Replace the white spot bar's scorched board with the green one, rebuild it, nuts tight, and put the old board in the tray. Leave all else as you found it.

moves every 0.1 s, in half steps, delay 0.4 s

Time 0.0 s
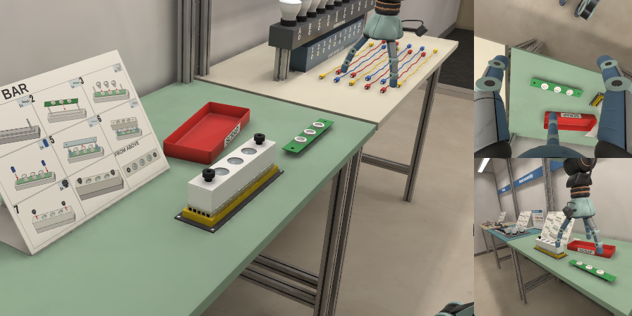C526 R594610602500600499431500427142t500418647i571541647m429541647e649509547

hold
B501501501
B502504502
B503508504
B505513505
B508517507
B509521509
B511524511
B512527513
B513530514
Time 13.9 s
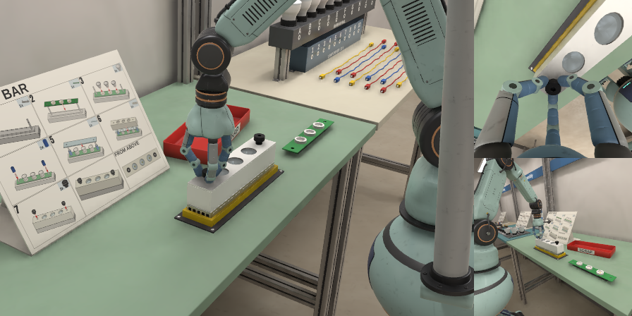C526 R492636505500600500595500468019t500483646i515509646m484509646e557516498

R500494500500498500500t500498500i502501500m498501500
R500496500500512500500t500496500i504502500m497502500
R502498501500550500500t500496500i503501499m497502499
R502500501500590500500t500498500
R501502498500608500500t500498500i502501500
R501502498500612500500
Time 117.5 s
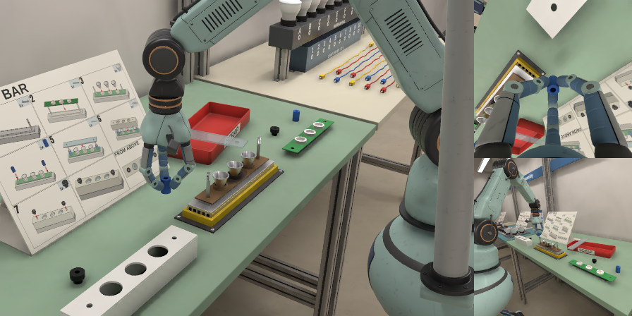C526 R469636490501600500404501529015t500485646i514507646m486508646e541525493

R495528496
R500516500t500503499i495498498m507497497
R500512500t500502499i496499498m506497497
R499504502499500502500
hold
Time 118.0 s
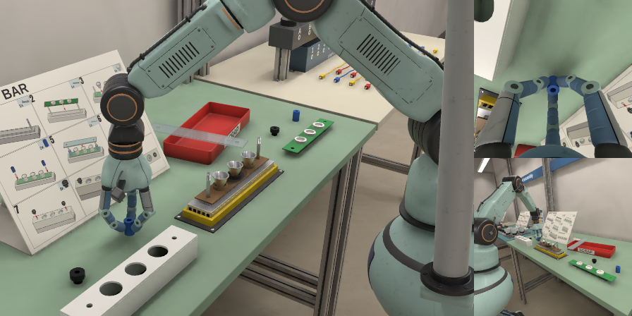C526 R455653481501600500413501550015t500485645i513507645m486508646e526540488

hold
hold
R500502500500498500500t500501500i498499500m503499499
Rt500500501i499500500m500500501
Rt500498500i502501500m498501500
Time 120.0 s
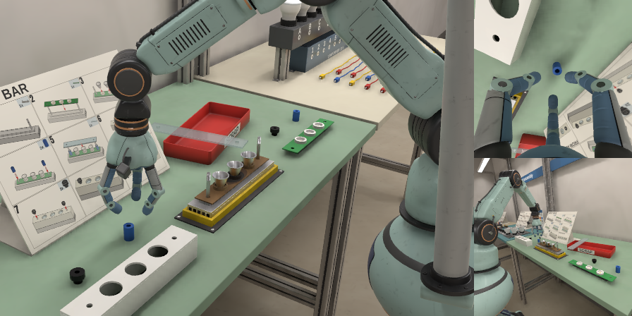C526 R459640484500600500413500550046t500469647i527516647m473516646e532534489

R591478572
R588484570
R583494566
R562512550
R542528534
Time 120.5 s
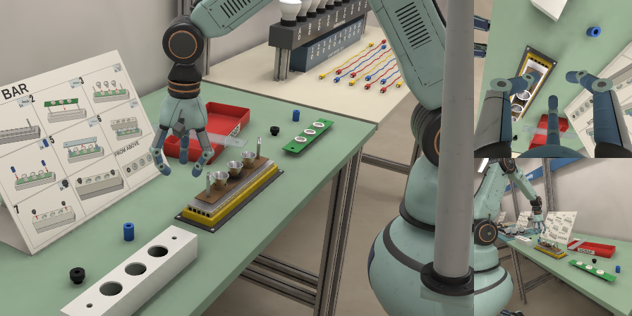C526 R481629502499600500414499550048t500468647i528516647m473516646e551518496

R518530516
R506522505
R502512501
hold
hold
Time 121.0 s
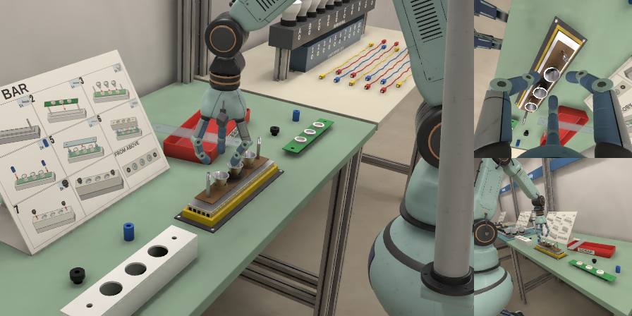C526 R498631515500600500414500550048t500468647i528516647m473516646e563513500

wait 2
R498518499
R497536500
R499538502
R499530502
R500524500
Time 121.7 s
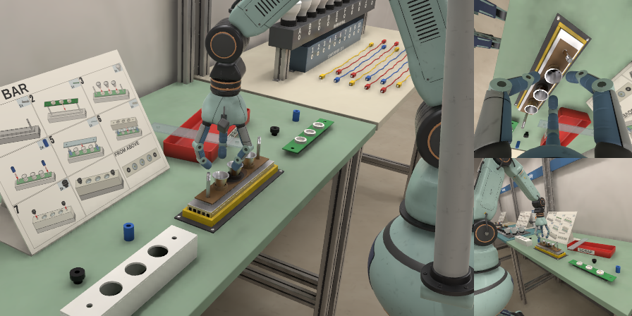C526 R498634515500600500414500550048t500468647i528516647m473516646e562514500

R500520500
R501512498
hold
hold
Rt500506500i495497500m505497500
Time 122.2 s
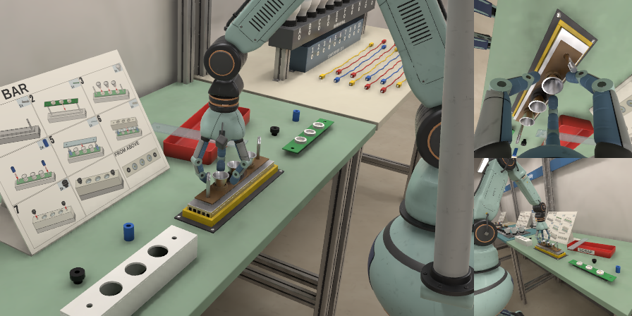C526 R498642516500600500414500550048t500468647i528516647m473516646e556517502

Rt500512500i489494500m510494500
Rt500512500m510494500
Rt500503499i495497499m504497499
Rt500503500i497498500m503498500
Rt500503499i496497498m504498498
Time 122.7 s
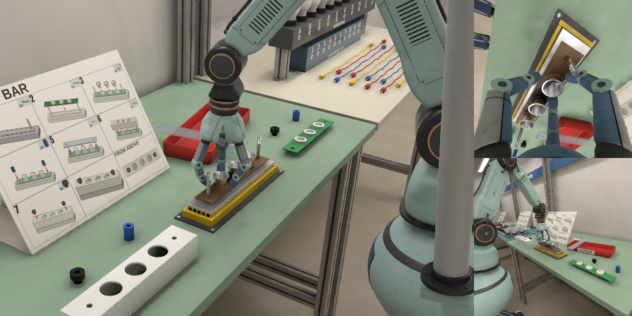C526 R498643515500600500414500550043t500471647i526515647m474515647e555517502

Rt500505499i495497498m505498498
hold
hold
R500488500
R500472500
R498446499
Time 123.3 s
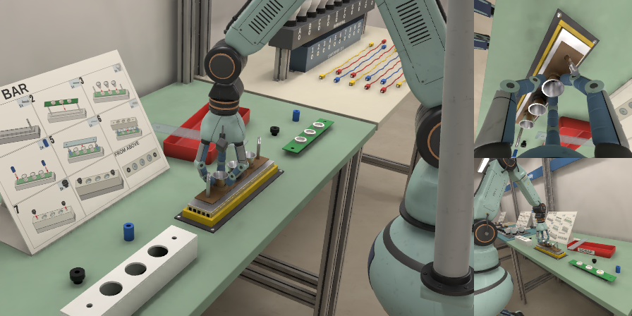C526 R498643515500600500414500550027t500479647i519511647m481511646e555517502

R492426494
R475428476
R456448456
R433478436
R420508424
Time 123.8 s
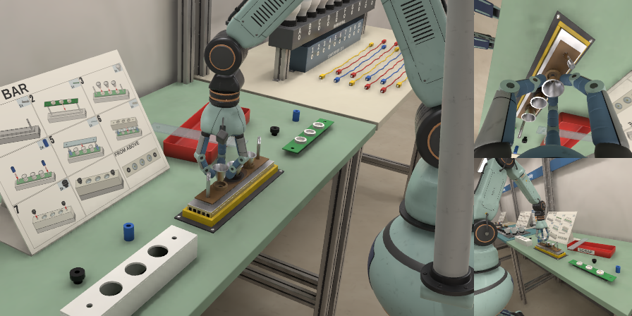C526 R498637515500600500414500550027t500479647i519511647m481511646e559515501

R416526418
R418532417
R418534417
R418534420
R416536418
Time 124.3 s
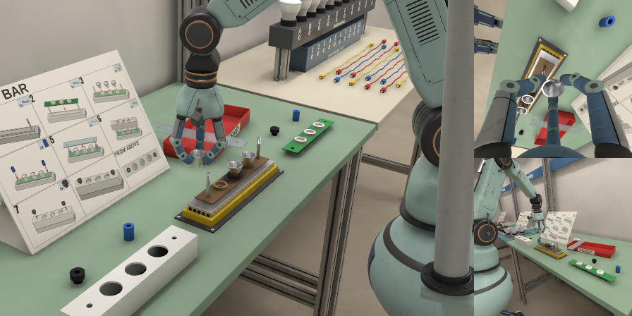C526 R484627502500600501414500550027t500479647i519511647m481511646e556516497

R417540421
R422550425
R429560431i495499498m503497499
R449566451
R471566473
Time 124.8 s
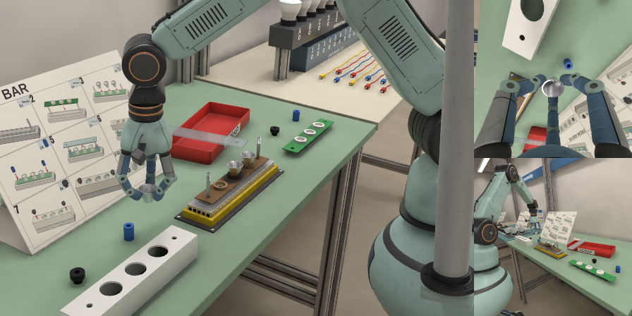C526 R462635480501600501414501550027t500479647i519511647m481511646e536529488

R487548490
R497528498
R500514500i497497499m505499499
R500508500
R500506500
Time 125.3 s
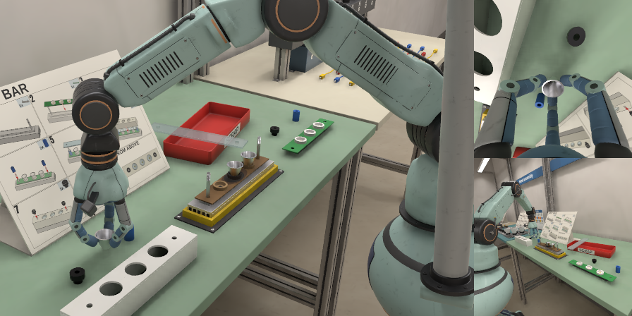C526 R447651465501600501414501550027t500479647i518512646m480510646e521547480

hold
hold
hold
R500500500500498500500t500501499i498499499m502499499
Rt500501500i499500500m500499500
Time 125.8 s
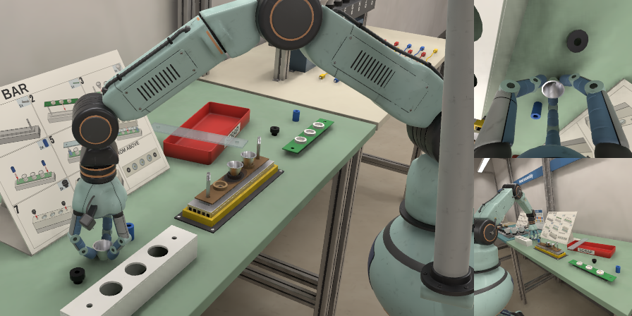C526 R446655464500600500414500550025t500480646i518511646m481511647e520549479

Rt500498500i502501500m498501500
Rt500496500i504502500m496502500
R500498500500502500500t500489500i510505500m491506500
Rt500490500m492505500
hold
Rm498501500
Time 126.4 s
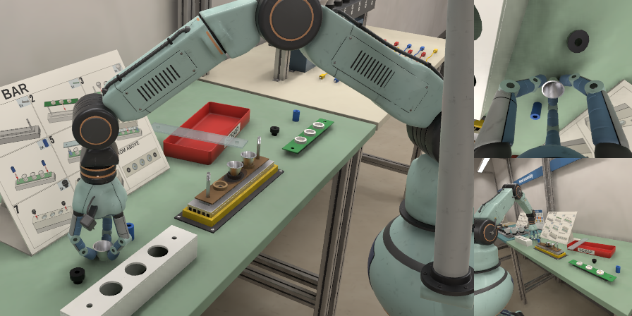C526 R446656464500600500413500549027t500479646i518511647m481511647e520549479

hold
hold
R502476501
R503450502
R510428513
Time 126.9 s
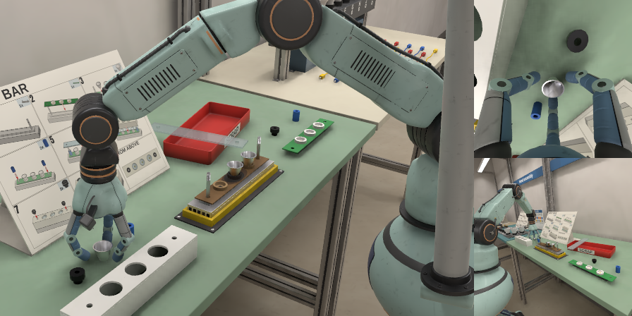C526 R446655464500600500414500550048t500468646i528516647m472516647e520549479

R525420527
R548428552
R572442578
R583462589
R588476595
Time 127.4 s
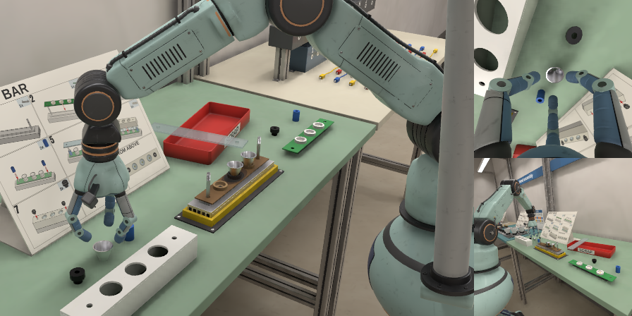C526 R448644466500600500413500550048t500468646i528516647m472516647e523544480

R590482597
R588484595
R590484597
R588484595
R590486597
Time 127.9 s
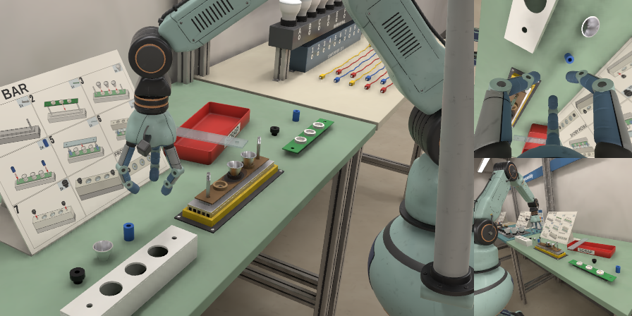C526 R468632488499600500414499550048t500468646i528516647m472516647e541525491

R590490597
R582502588
R572516578
R547530554
R522534527
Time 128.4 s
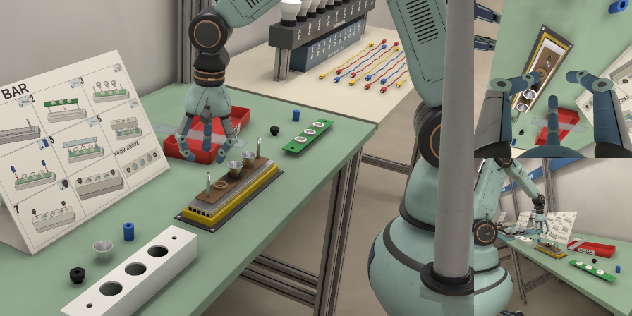C526 R492628514499600499414499550048t500468646i528516647m472516647e560514499

R508524509
hold
hold
R499500502
hold
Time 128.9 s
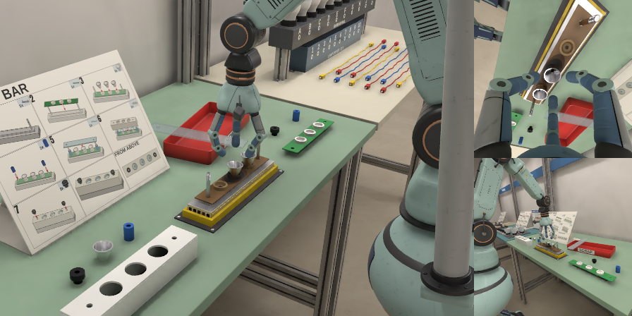C526 R506633528500600499414500550048t500468646i528516647m472516647e566512503

hold
hold
R500520500
R500538500
R499538502
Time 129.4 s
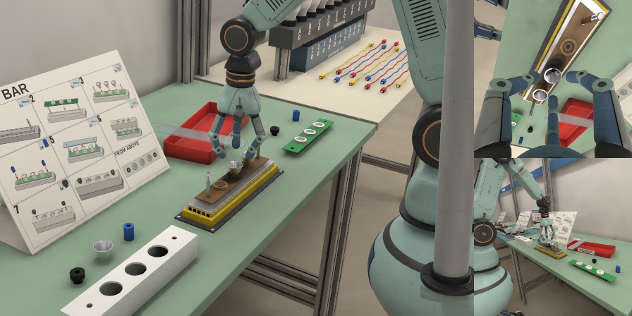C526 R506634528500600500414500550048t500468646i528516647m472516647e565513503

R500528500
R501524498500498500500
R500520500
R499512502500500500500
R500504500
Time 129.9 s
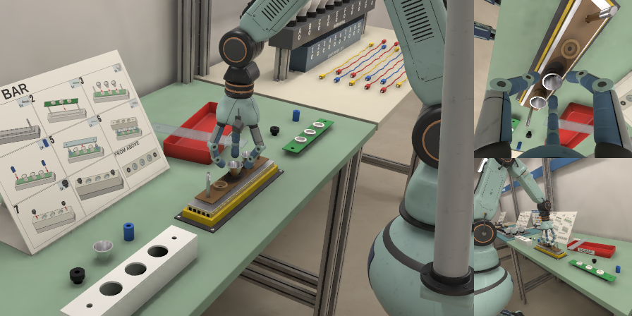C526 R505640529500600500414500550048t500468646i528516647m472516647e561515505

hold
Rt500505500i495497500m506497500
Rt500511500i490494500m511494500
Rt500511500i490494500
Rt500502500i496498499m504497499
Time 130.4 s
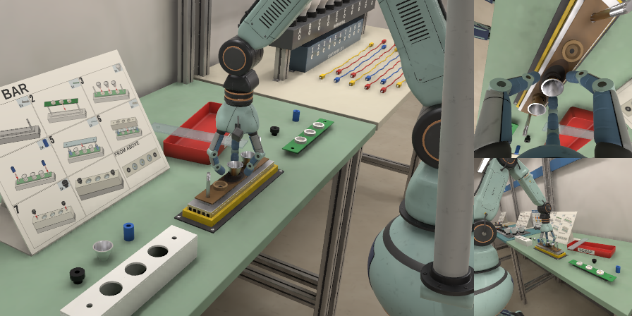C526 R505644528500600500413500550048t500468646i528516647m472516647e559516506

Rt500503499i495497498m505497498
Rt500504499i495497498m505497498
hold
hold
hold
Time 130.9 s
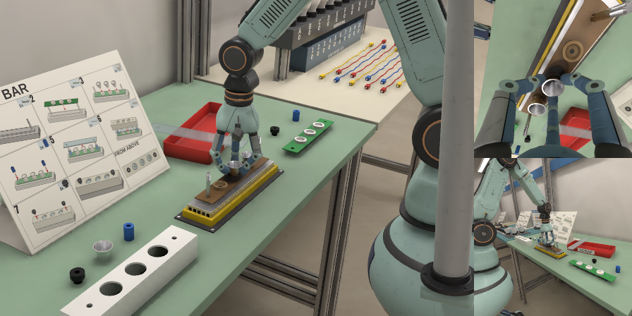C526 R505644528500600500413500550029t500477647i520511646m481511647e559516506

Ri498499500m502499500
Rt500501500
R500498500
R500488500t500502499i498499499m502499499
R498474499
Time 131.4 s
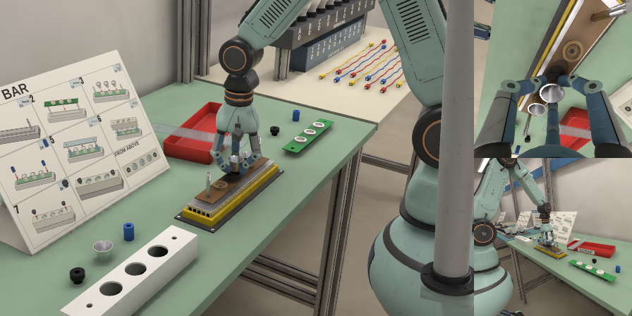C526 R505644528500600500413500550020t500481646i515509645m485509645e559516506

R495444496t500502500
R486422489
R459434468t500501500i499499500
R429462448
R407496434m501499500
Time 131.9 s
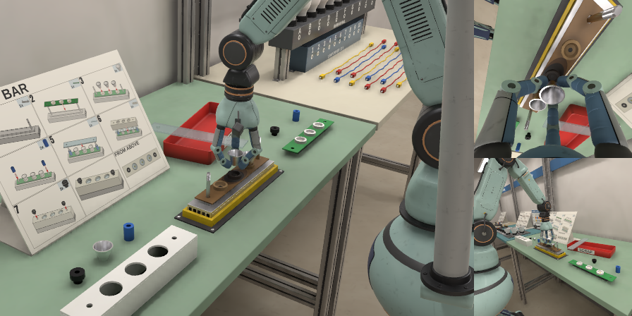C526 R505639528500600500413500550017t500482645i514508645m486508645e560515505

R398522427
R399538425i500500501m500500501
R400548426t500500501
R411568435
R425586443
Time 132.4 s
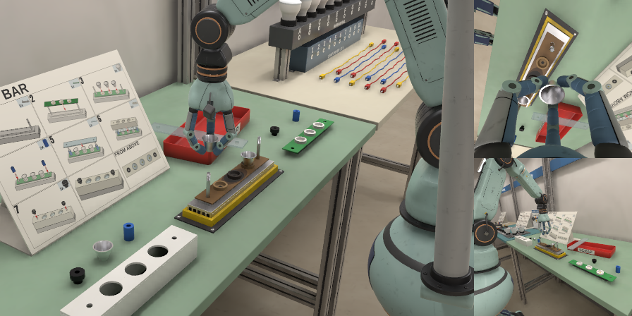C526 R489629516501600500413500550017t500482646i514508645m486508645e560515501

R452592464i500500499m499501500
R478586483
R492562497i501500500
R499536502t500500499
R502516501
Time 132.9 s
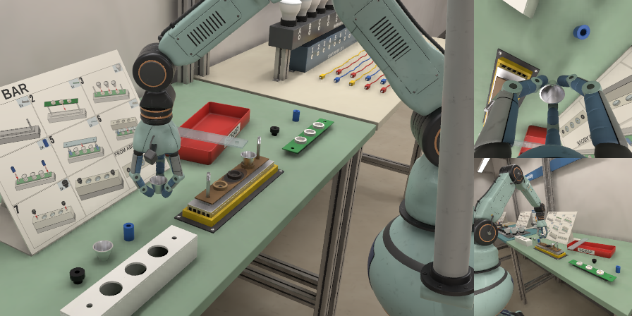C526 R466646499501600500413501550018t500482647i515508646m486508646e537530497

R503510500
R500506500
hold
hold
R500502500i500501500m499500500
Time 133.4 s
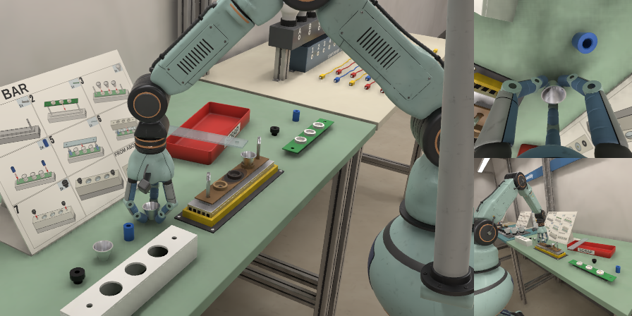C526 R464657498500600500413500550019t500482646i516509646m485509646e529537496

Rt500496500i503502500m496502500
Rt500491501i508505501m491505501
Rt500487501i512507501m488507501
R500500500t500488501i511507501m489507501
Rt500490500i510506500m491506500
Rt500493500i507505500m493504500
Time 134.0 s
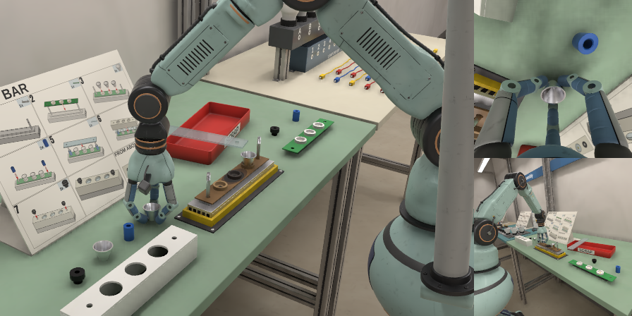C526 R464658498500600500413500550021t500481646i516509646m484509646e529537496

Rt500496500i506504500
Rt500499500i501501500m499500500
Rt500505499i495497499m505497499
R500498500
R500486500m505497499
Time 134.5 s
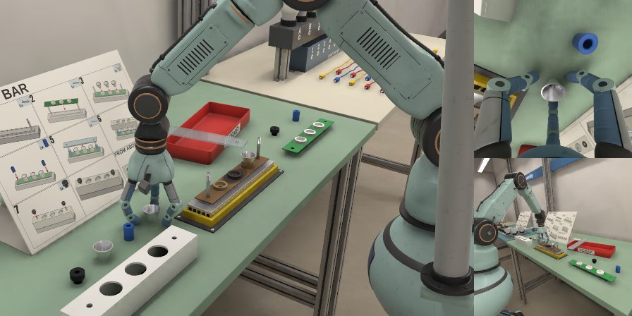C526 R464658498500600500413500550052t500466646i529517646m471517646e529537496

R500470500i497498500
R502462501t500499501i502501501m498501501
R500474500
R500490500
hold
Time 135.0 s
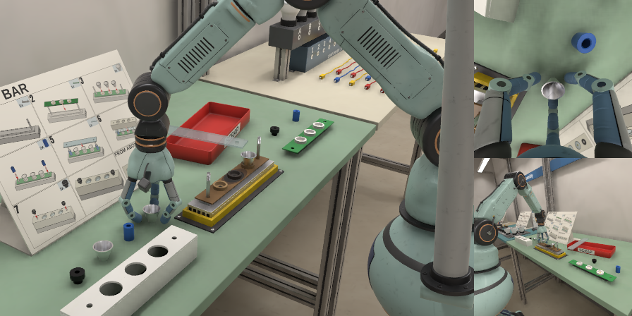C526 R464656498500600500413500550043t500470646i525515645m475515645e529537496

hold
R500494500
R500486500
R499464494
R500442487
R501436473
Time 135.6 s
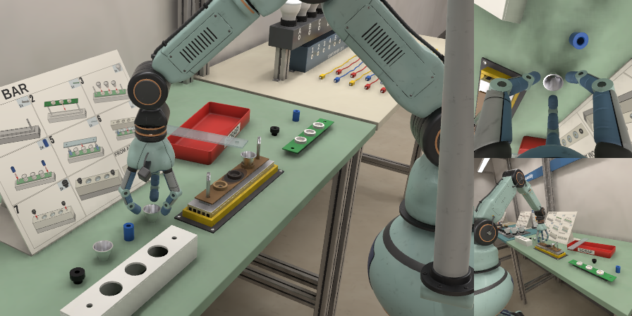C526 R464651498500600500413500550047t500468646i527516646m473516646e532534496

R500446457
R500466457
R500490467
R499500482
hold
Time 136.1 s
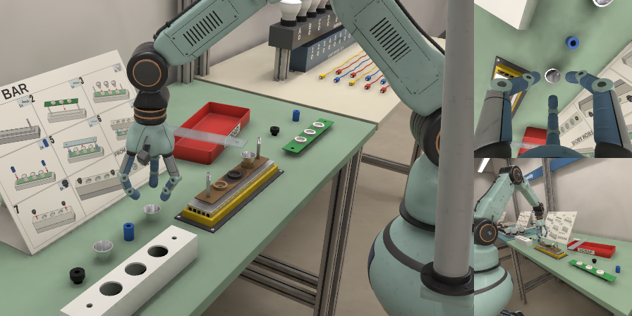C526 R464640495500600500413500550047t500468646i527516646m473516646e536529494

hold
hold
hold
R512486514
R528470532
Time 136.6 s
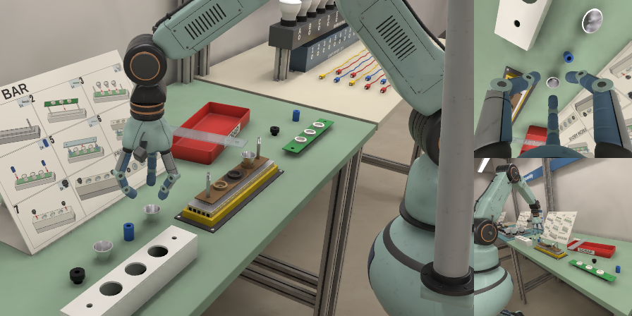C526 R464636487500600500413500550047t500468646i527516646m473516646e538528491

R551468555
R568478575
R578486585
R580490586
R582492588
R580492589
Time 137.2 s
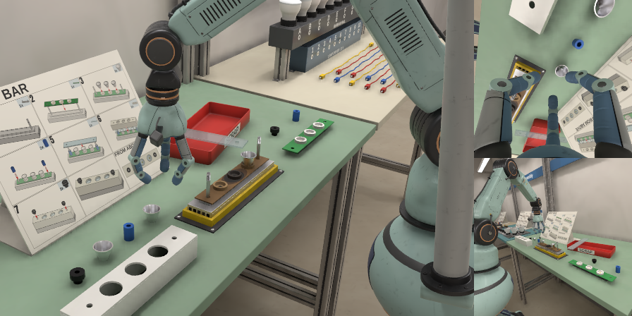C526 R472631496500600500413500550047t500468646i527516646m473516646e544523494

R582492590
R580494586
R577498584
R574504582
R557516564
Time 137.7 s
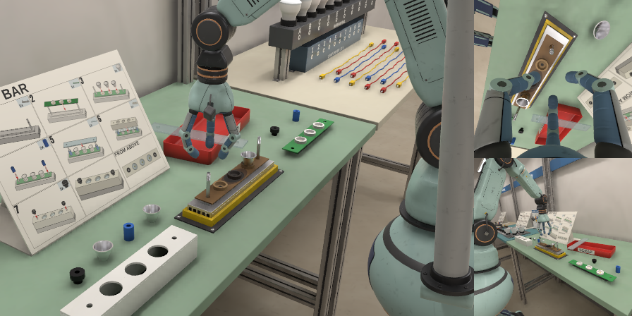C526 R494628520499600499413500550047t500468646i527516646m473516646e560515501

R538526542
R520526523
R507520508
R500512500
hold
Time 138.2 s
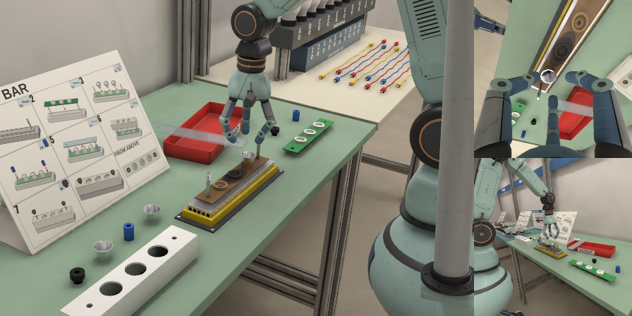C526 R512630539499600499413500550047t500468646i527516646m473516646e569512505

hold
hold
hold
R498518499
R498536499
R498538499
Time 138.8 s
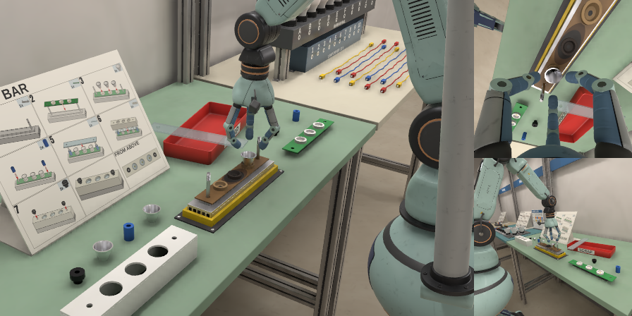C526 R513634541500600500413500550047t500468646i527516646m473516646e567513506

R500530500
R500524500
R500520500
R500512500
hold
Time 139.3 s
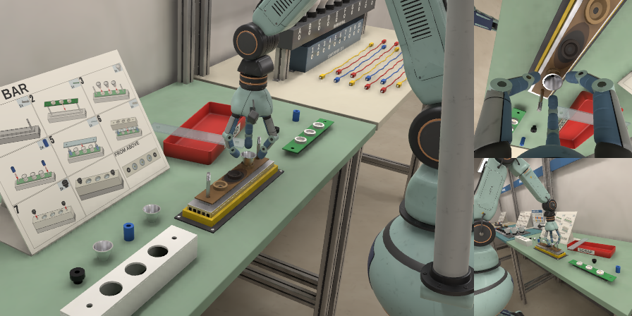C526 R513640541500600500413500550047t500468646i527516646m473516646e564514508

hold
Rt500506500i495497500m505497500
Rt500512500i490494500m510494500
hold
Rt500503499i496498499m504498499
Rt500503500i497498500m503498500
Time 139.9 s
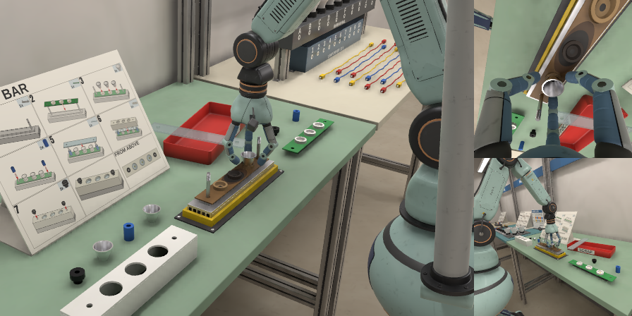C526 R513644541500600500413500550047t500468646i527516646m473516646e561516510

Rt500503499i496498499m504498499
Rt500504499i496498498m505497498
Ri496498498
hold
hold
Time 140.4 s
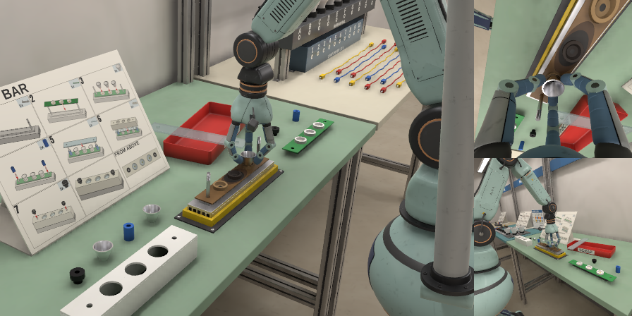C526 R513644541500600500413500550029t500478646i520511646m480511646e562516510

R500488500
R500472500
R502444504
R503424512
R511426539
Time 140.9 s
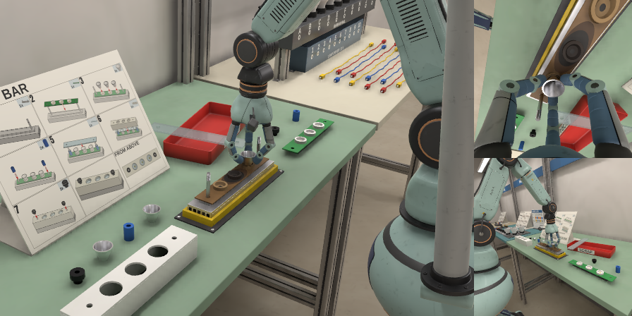C526 R513644541500600500413500550027t500479646i519511646m481511646e562516510

R516446568
R521480594
R525506612
R528524617
R530530619
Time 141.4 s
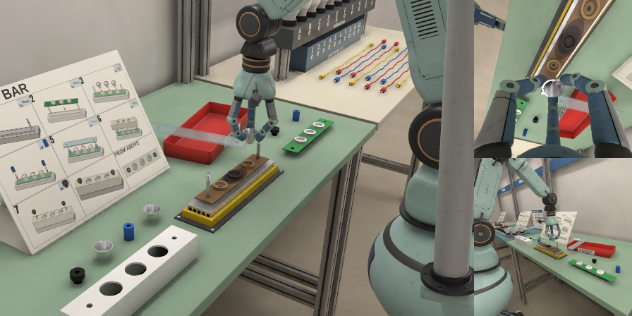C526 R514629545499600500413499550027t500479646i519511646m481511646e570512506

R530532616
R527532616
R528532617
R528532617
R528532617
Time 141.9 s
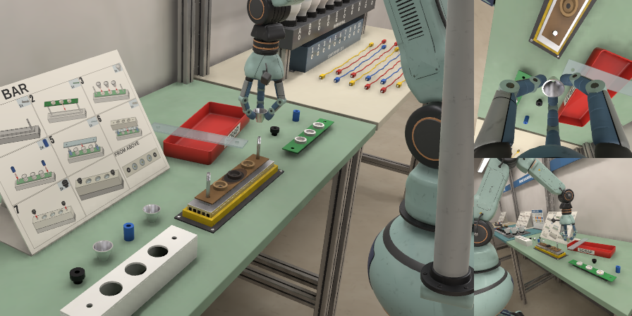C526 R521629574500600499413500550027t500479646i519511646m481511646e566517519

R528534617
R528542615m504499499
R525550605
R517558576
R511564549
